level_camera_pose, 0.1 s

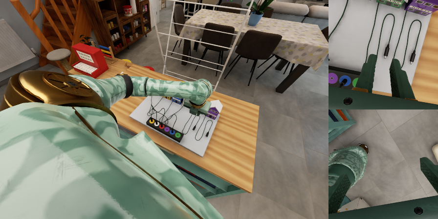R 559 254 -244, 0 100 0, 67 0 -74, 110. L 160 514 381, 16 95 25, 86 -1 -51, 23. Base. Head 48 52. Camera 698, 0 79 61, 100 0 0
R640563189500600500567500426110 L540628345516595525586499449023 B500500500 E500500

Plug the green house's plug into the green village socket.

L545637346509599511586498450023 E499500
